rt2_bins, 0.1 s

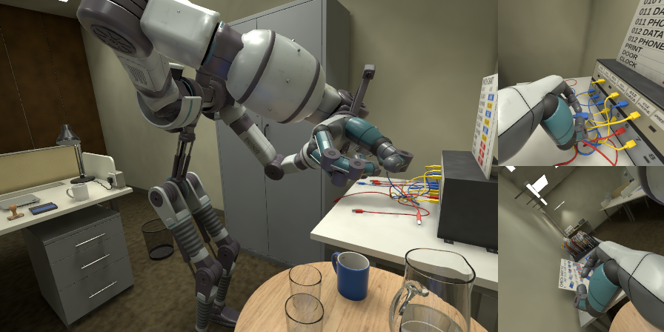R 736 -596 1157, 66 -67 -34, -71 -70 0, 7, tips 24 39 133, 26 78 135, 9 54 93. L 854 260 926, 59 -22 -77, -34 -94 1, 0, tips 24 -43 133, 27 -73 135, 9 -55 80. Base. Camera 702 -926 1251, -41 88 -24, 91 40 -7

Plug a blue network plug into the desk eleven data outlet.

0 128 128 128 128 128 128 240 128 128 128 128 128 128 128 128 128 128 128 128 128 128 128 255 128 128 128 128 128 128 128 128 128 128 128 128
